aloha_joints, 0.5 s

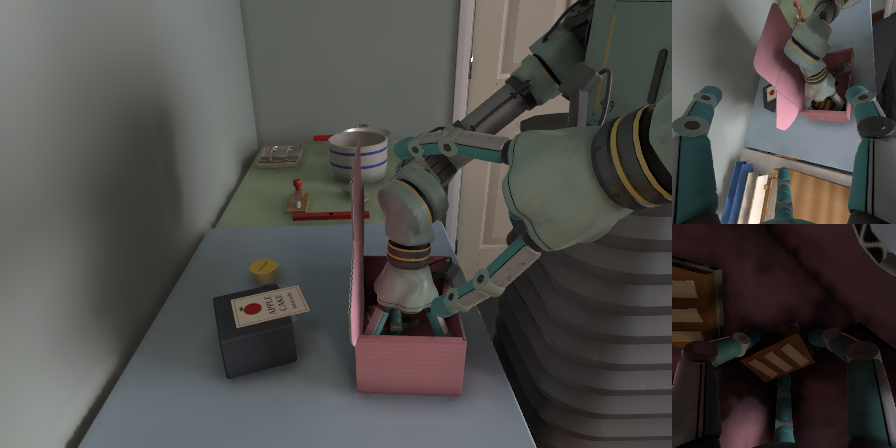R joints 49 6 -73 99 87 -118 27, 401 80 25, 6 14 -99, -8 99 14, 64, tips 0 -40 146, 34 20 147, -35 20 147. L joints 5 65 17 144 -107 79 -125, 368 232 321, 48 -67 -56, -86 -50 -14, 142, tips 0 82 147, 71 -41 147, -71 -41 147. Torso joints 419. Base. Camera 466 610 509, 4 -90 -44, -100 -2 -5
[0.089, 1.143, 0.300, 2.506, -1.876, 1.376, -2.180, 1.00, 0.000, 0.082, 0.147, 0.071, -0.041, 0.147, -0.071, -0.041, 0.147, 0.848, 0.097, -1.280, 1.730, 1.517, -2.064, 0.471, 0.45, 0.000, -0.040, 0.146, 0.034, 0.020, 0.147, -0.035, 0.020, 0.147, 0.419, 0.000, 0.000, 0.000]

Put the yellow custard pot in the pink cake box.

[0.089, 1.143, 0.300, 2.506, -1.876, 1.376, -2.179, 1.00, 0.000, 0.082, 0.147, 0.071, -0.041, 0.147, -0.071, -0.041, 0.147, 0.914, 0.101, -1.285, 1.778, 1.615, -2.112, 0.554, 0.47, 0.000, -0.041, 0.146, 0.037, 0.021, 0.147, -0.036, 0.020, 0.147, 0.419, 0.000, 0.000, 0.000]
